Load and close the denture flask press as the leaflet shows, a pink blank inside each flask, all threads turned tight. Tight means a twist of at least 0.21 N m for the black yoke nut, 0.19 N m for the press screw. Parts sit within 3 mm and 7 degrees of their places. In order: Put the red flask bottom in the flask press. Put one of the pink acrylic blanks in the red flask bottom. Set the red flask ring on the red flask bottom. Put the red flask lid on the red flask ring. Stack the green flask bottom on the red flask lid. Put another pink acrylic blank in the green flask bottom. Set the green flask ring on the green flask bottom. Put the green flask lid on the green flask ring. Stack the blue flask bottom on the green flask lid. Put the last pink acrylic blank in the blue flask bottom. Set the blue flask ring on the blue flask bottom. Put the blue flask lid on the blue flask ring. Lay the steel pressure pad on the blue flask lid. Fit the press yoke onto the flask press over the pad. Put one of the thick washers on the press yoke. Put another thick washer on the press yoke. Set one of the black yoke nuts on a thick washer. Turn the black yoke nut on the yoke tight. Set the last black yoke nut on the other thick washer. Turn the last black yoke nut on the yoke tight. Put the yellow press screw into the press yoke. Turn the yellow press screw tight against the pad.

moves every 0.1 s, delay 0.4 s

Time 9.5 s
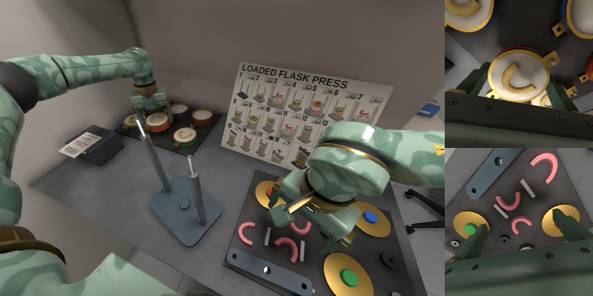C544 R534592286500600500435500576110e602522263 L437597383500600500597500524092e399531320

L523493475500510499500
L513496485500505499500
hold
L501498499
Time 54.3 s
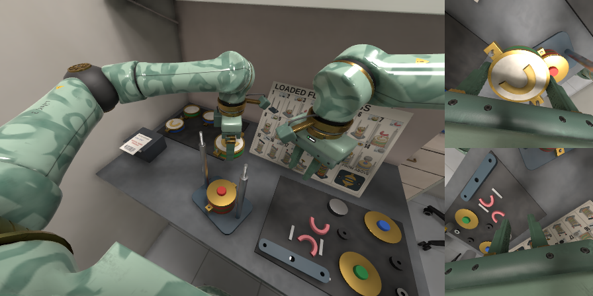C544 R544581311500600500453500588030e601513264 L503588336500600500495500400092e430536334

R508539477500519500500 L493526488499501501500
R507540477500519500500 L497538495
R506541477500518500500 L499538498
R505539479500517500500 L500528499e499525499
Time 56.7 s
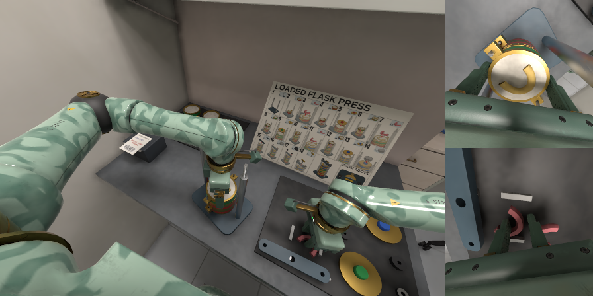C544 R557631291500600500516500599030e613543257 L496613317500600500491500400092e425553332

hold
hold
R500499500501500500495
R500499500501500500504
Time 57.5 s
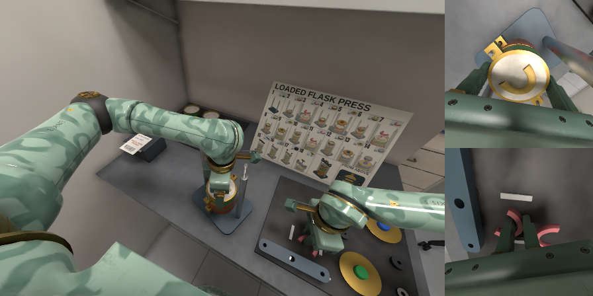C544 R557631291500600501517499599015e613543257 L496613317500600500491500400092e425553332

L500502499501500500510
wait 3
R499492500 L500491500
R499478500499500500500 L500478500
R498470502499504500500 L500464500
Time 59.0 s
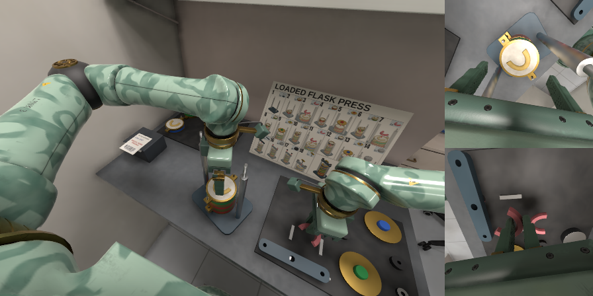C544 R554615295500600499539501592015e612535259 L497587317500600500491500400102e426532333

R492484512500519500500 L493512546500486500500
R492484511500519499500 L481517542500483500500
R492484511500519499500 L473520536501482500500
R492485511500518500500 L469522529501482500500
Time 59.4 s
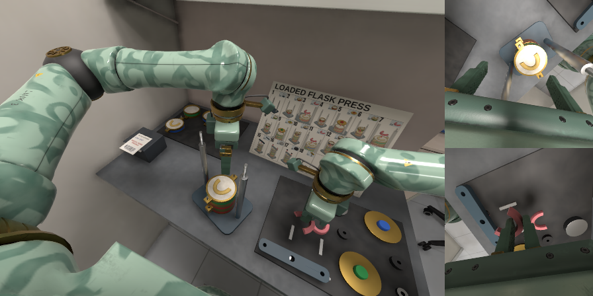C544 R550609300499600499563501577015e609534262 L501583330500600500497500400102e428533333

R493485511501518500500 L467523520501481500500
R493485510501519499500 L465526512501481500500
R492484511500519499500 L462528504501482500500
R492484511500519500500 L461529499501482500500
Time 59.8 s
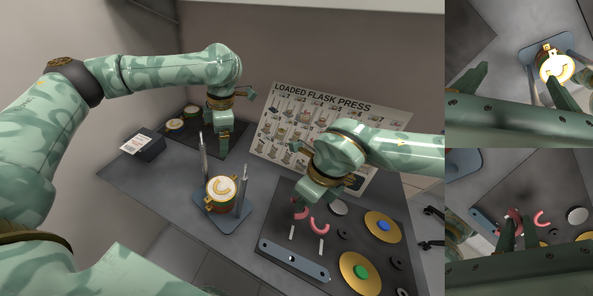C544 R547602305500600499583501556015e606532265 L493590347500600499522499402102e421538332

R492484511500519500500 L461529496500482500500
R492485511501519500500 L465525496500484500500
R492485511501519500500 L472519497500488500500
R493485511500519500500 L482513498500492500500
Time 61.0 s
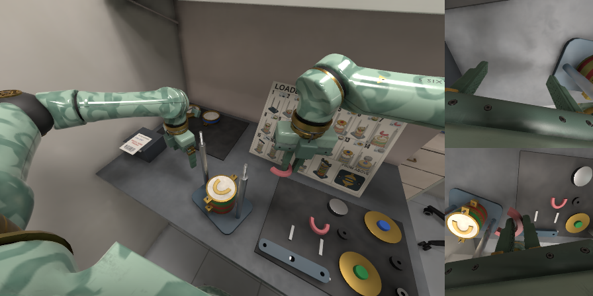C544 R537583319500600499597500475015e593525273 L464612351500600500566500425102e398546321

R486495505501518500500
R485497504500519500500
R484499503500519500500
R483501502501519500500
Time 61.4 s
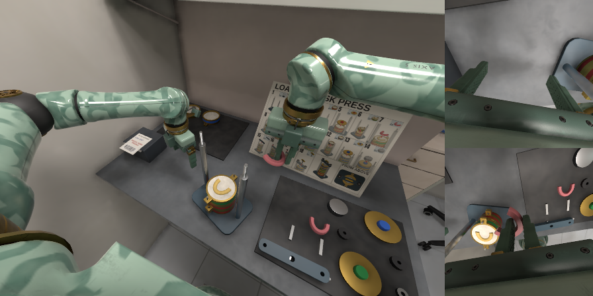C544 R532580322500600499586500449015e588525276 L464612351500600500566500425102e398546321

R482502502501519500500
R482503501500519500500
R481504500500518500500
R480505500500518500500
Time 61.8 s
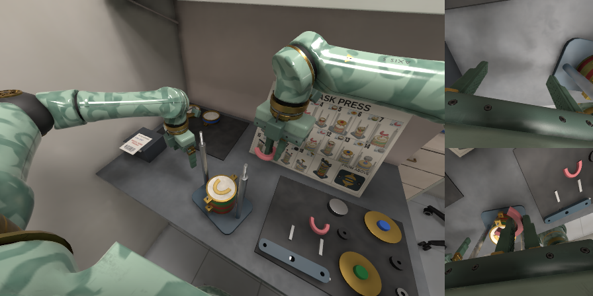C544 R526579324499600499569500427015e582526279 L464612351500600500566500425102e398546321

R479505499501519500500
R478504497501519500500
R476503494500519500500
R473502489500518500500
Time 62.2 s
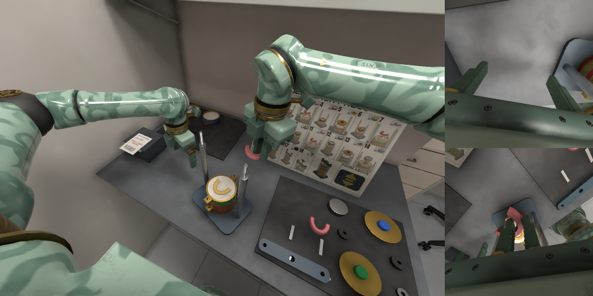C544 R518581325500600499546499411015e576528282 L464612351500600500566500425102e398546321

R469500482500517500500
R469500478500514500500
R473504478500510500500
R482516483500505501500
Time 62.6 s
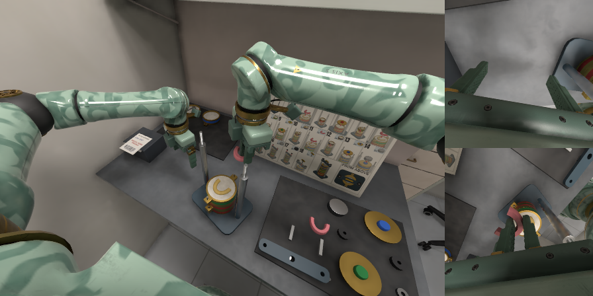C544 R508582323500600499519499402015e569531284 L464612351500600500566500425102e398546321

R491531491500502501500
R497537497
R499534498
R500523499
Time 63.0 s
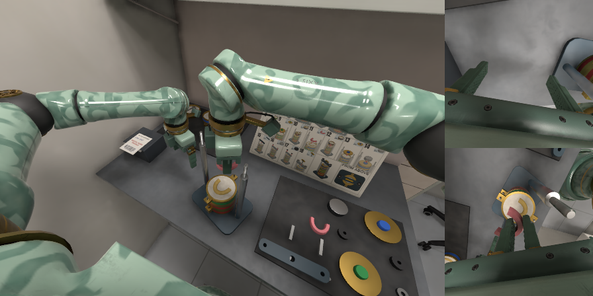C544 R496584314500600499501499400015e563534286 L464612351500600500566500425102e398546321

R501510499
hold
hold
hold
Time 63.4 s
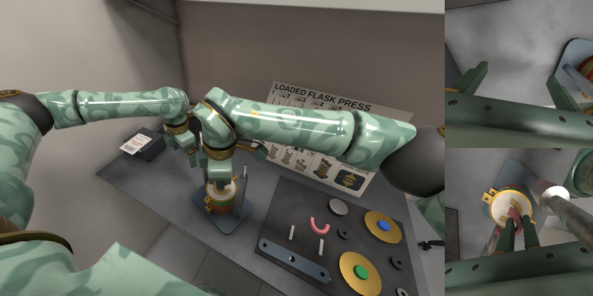C544 R494598313499600499500499400015e562543286 L464612351500600500566500425102e398546321

hold
R501505500500501499500
R501510501e499509499
R501510501501501499500
R500508500
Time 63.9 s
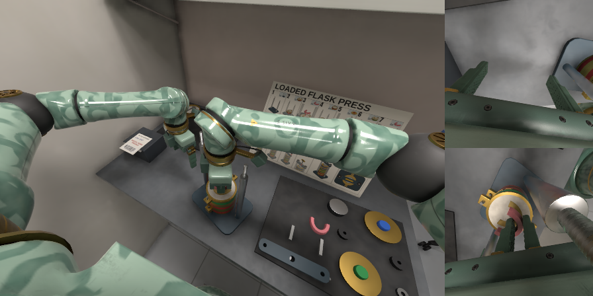C544 R494600313499600499500499400015e562543286 L464612351500600500566500425102e398546321

R500508499
R500507499
R500504500
R500501500
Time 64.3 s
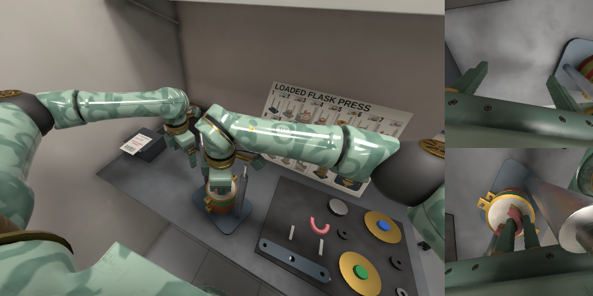C544 R495604314501600500498500400015e562546286 L464613351500600500566500425102e398547321

hold
hold
R500501500500500500512
hold
hold
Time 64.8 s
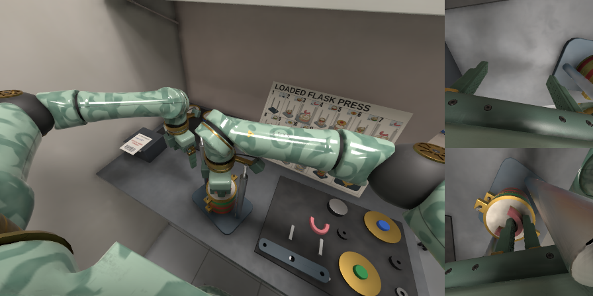C544 R495606314501600500498500400015e562548286 L464613351500600500566500425102e398547321

hold
R500492499
R500480500
R500467500
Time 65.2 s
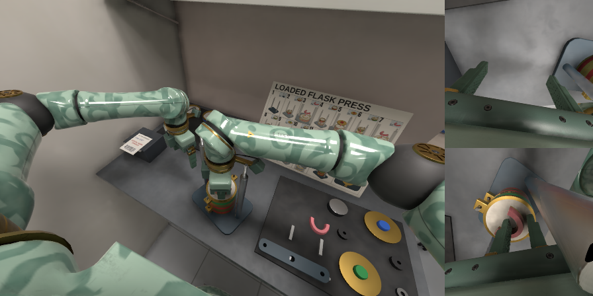C544 R495606314500600500498500400027e562548286 L464613351500600500566500425102e398547321

R500456500
R502455500
R506461502499499501500
R516472506499498501500
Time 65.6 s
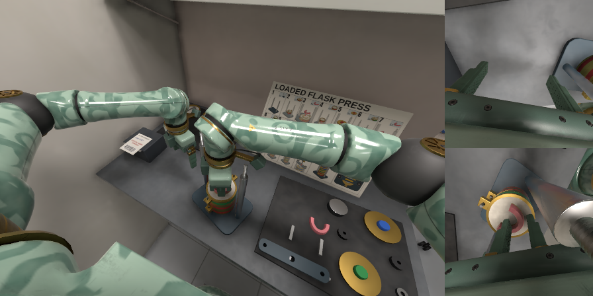C544 R495599314500600500499500400027e562543286 L464613351500600500566500425102e398546321

R529482511499497500500
R537493512500495500500
R540503509500492500500
R538515503500490500500
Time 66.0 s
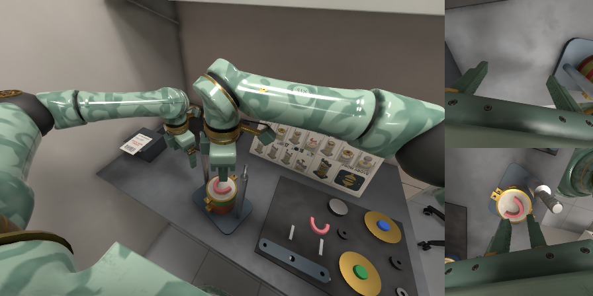C544 R498582315499600499500499400027e565532285 L464613351500600500566500425102e398547321

R534527495500487500500
R529535489500485499500
R526539487499485499500
R522535487499487500500
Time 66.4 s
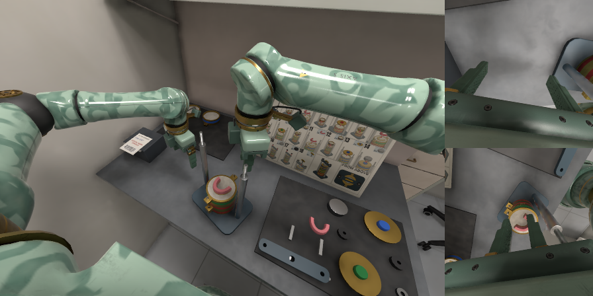C544 R514583319499600499511500401027e577532282 L464613351500600500566500425102e398547321

R517527490500489500500
R511517493500493500500
hold
R500501499
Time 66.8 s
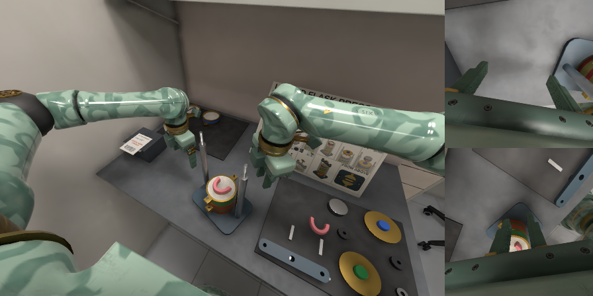C544 R525599314500600499532499405027e588540278 L464613351500600500566500425102e398547321

hold
hold
B501503496
B503510485
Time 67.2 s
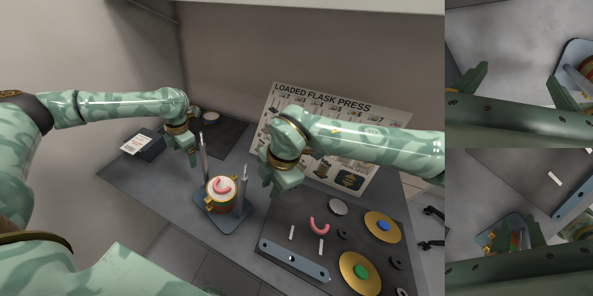C544 R528603313500600499537499407027e591542276 L464613351500600500566500425102e398546321

B507521470
B511532455
B515541442
B518546434
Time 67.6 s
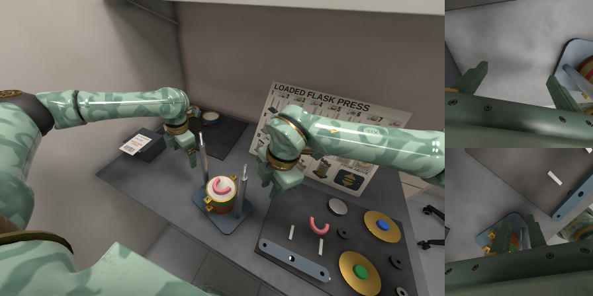C544 R528603313500600499537499407027e591542277 L463612351500600500566500425102e398547322

B519549429
R501500500 B519549429
B518547432
B516541440
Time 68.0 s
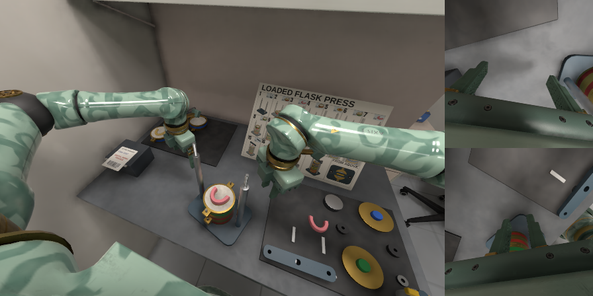C544 R528603313500600499537499407027e591542276 L464613351500600500566500425102e398547322

B513534451
B509524465
B505514480
hold
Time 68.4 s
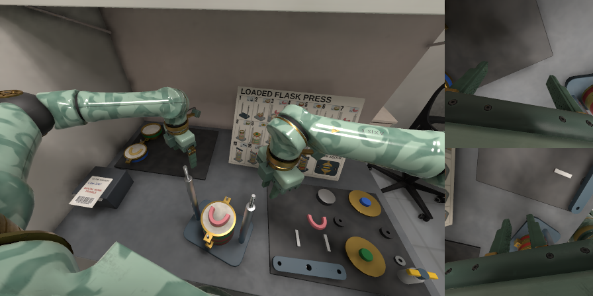C544 R528603313500600499537499407027e592542276 L464613351500600500566500425102e398546321

hold
hold
hold
hold
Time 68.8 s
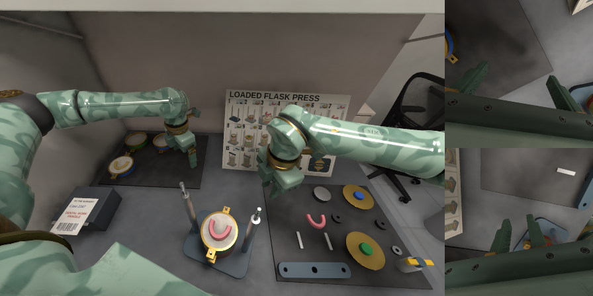C544 R528603313500600499537499407027e591542276 L464613351500600500566500425102e398546321

L489499509
L478497520
L467496529
L462496534500500500506
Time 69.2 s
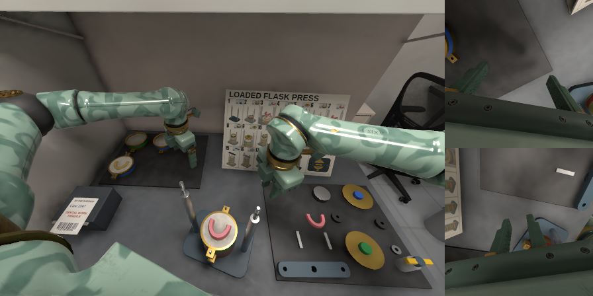C544 R528603313500600499537499407027e591542276 L464613351500600500566500425102e398546321

L459497536
L459497536
L457498533
L455499531
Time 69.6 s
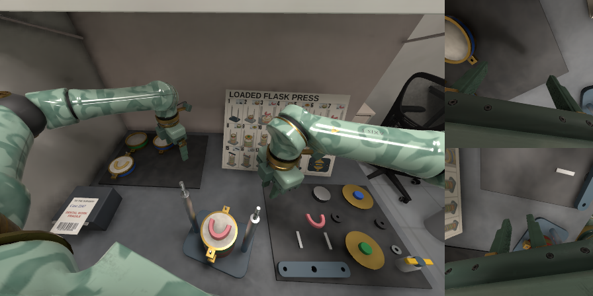C544 R528603313500600499537499407027e591542276 L451611362500600500566499425107e394546319

L452501527
L451503523
L449505519500500501500
L449507515
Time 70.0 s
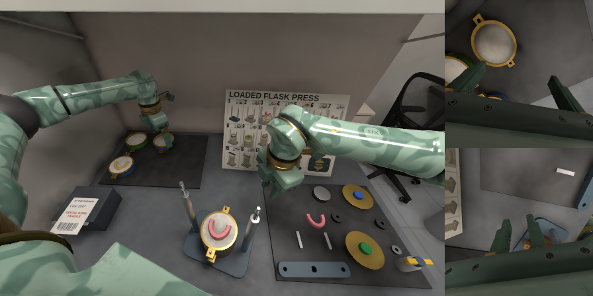C544 R528603313500600499537499407027e591542276 L433611377501600500566499425108e393546318

L455508512
L464509509
L479513506
L491517502
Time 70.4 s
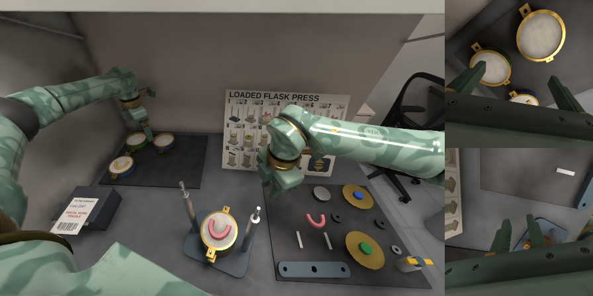C544 R528603313500600499537499407027e591542276 L412613386501600499566499425108e392548317

L498512500
hold
hold
L500499500
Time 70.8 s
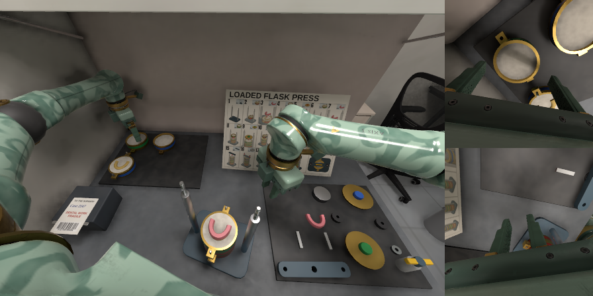C544 R528603313500600499537499407027e591542276 L402619389500600500566500425108e394550318

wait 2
L500508501500499500500
L501517502
L501521502500499500500
L500519501
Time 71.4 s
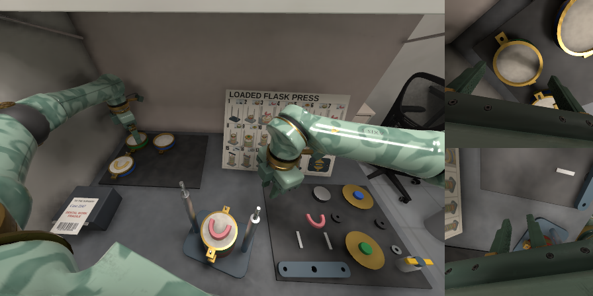C544 R528603313500600499537499407027e591542276 L402620389500600500566500425108e394551318

L500514500
L500509499e503501502
L500504500
hold
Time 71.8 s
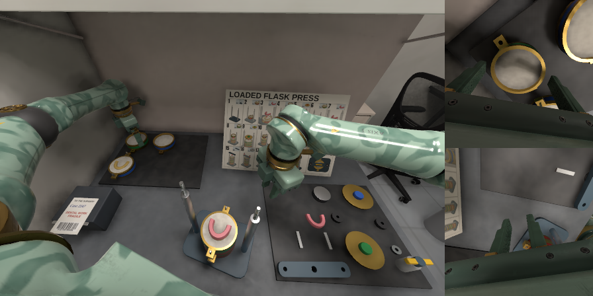C544 R528603313500600499537499407027e591542276 L402627390500600500567500426108e398555320

hold
L500500499500500500460
L500500499500500500460
L500499499500500500460
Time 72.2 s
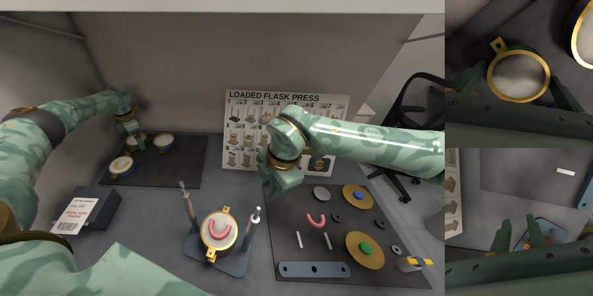C544 R528603313500600499537499407027e591542276 L402630390500600500567500426108e399555320

L500499500500500500490
L500499500500500500490
L500499500500500500490
hold
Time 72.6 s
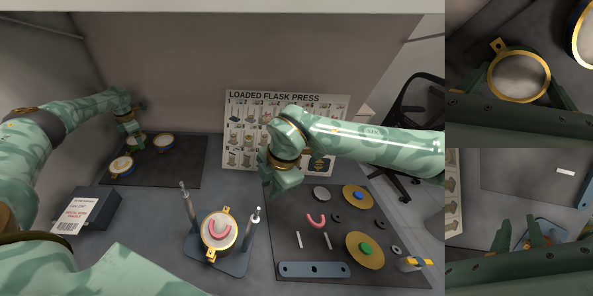C544 R528603313500600499537499407027e591542276 L402631390500600500567500426092e399555320

hold
hold
L500499499
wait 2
L500485499
L502470499
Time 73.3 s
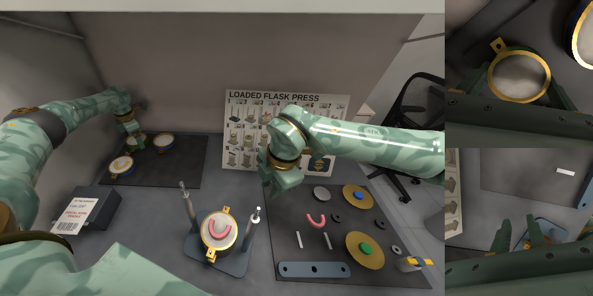C544 R528603313500600499537499407027e591542276 L402631390500600500567500426092e399555320

L508463497500501500500
L518466494500502500500
L532475490500504500500
L544484486500506500500
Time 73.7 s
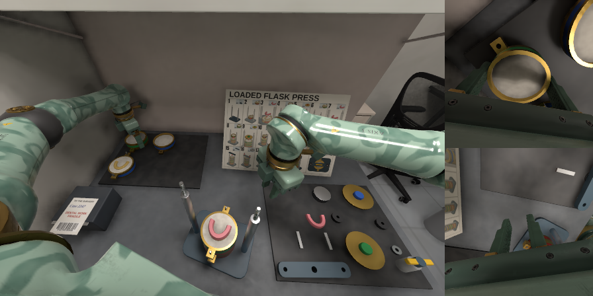C544 R528603313500600499537499407027e591542276 L402625390500600500567500426092e397552319

L551489484500507499500
L553489483500506499500
L553489481500507500500e505494504
L551489478500507500500e507495506
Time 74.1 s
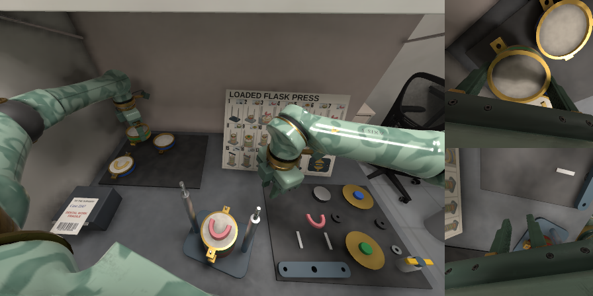C544 R528603313500600499537499407027e591542276 L414615386499600500563501422092e393548317

L548489472499507499500e504494504
L544489466499507499500
L538490460500508500500
L533490455500508500500
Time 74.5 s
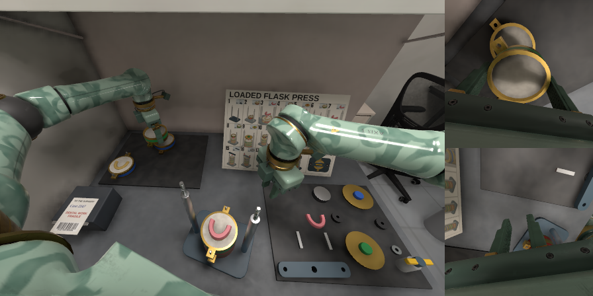C544 R528603313500600499537499407027e591542276 L436611378499600501555501417092e394547319

L527490452499507499500
L524491452499506499500
L519493459499505500500
L514494470499504500500
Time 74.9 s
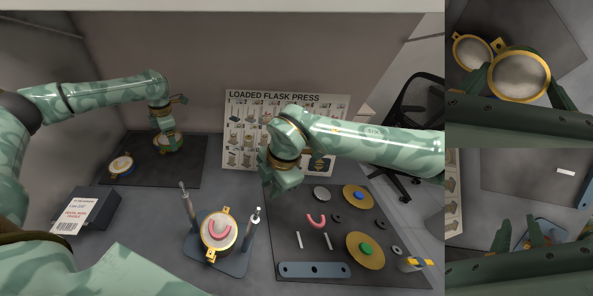C544 R528603313500600499537499407027e591542276 L452607362499600501546501411092e394544318

L508496483
hold
hold
hold
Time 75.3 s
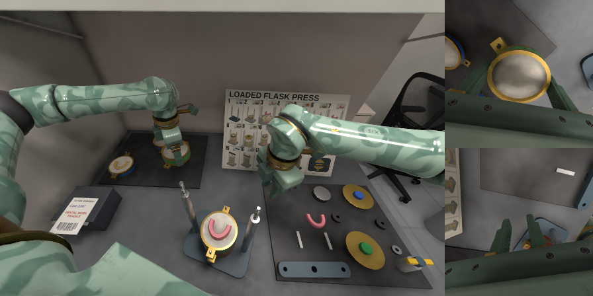C544 R528603313500600499537499407027e591542276 L460604345500600500539500408092e393543318

B497498501
B488492503
B477484506
L501496495501501500500 B468476509
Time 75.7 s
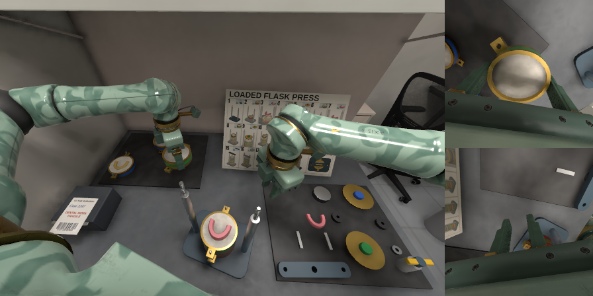C544 R528603313500600499537499407027e591542276 L460604344500600499538500408092e393543318

B463473511
B463473511
B468477509
B478484507
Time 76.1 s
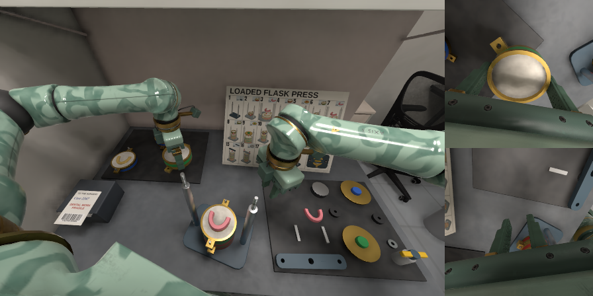C544 R528603313500600499537499407027e591542276 L461604343500600499538499407092e393543317

B490493503
hold
hold
hold
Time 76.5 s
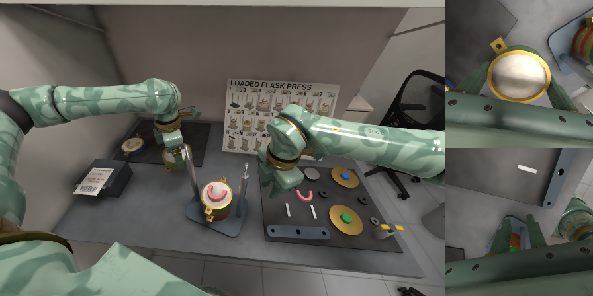C544 R528603313500600499537500407027e591542277 L461604344500600500538500407092e392543319

hold
hold
hold
hold
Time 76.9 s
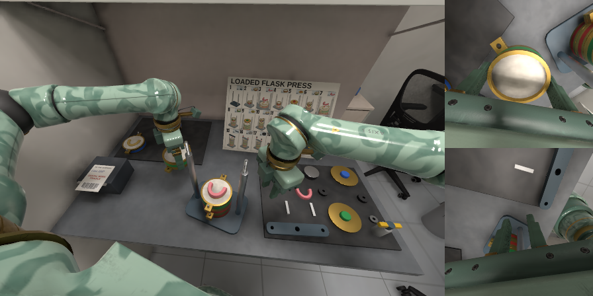C544 R528603313500600499537499407027e591542276 L461604343500600500538500407092e393543317

hold
hold
R514502497 L512491500500501500500
R530504495 L526484501
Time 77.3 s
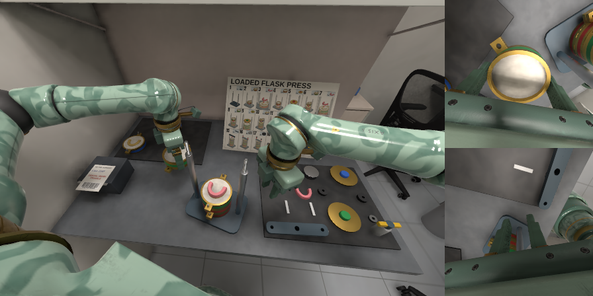C544 R528603313500600499537499407027e591542276 L461604343500600500538500407092e393543318

R545507493 L539478502500502500500
R552508492500500500519 L545475501501502500500
R554508491 L547474498501502500500
R553508491 L545476494500502500500
